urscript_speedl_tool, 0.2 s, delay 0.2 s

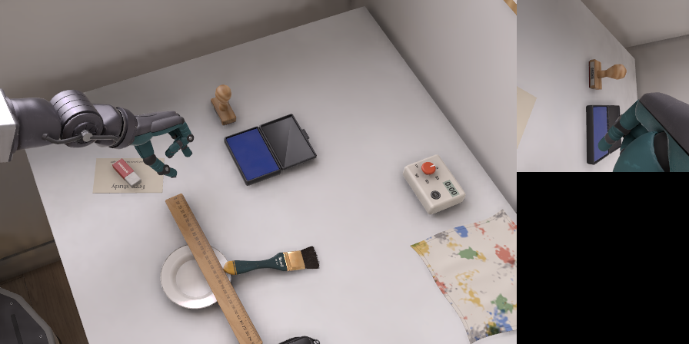R -102 1015 665, 49 82 -29, 48 3 88, 16, tips 15 24 122, 15 73 122, 7 37 87, -8 31 78, -18 32 70. Camera 1103, 3 84 54, 100 -4 0

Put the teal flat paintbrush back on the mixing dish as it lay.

speedl(in_tool([-0.093, -0.091, 0.076, -0.29, -0.09, -0.54]), a=5)
rq_move(215)
set_thumb([0.000, 0.000, 0.000])
set_index([0.001, -0.010, 0.000])
set_middle([0.000, 0.000, 0.000])
set_ring([0.000, 0.000, 0.000])
set_little([0.000, 0.000, 0.000])
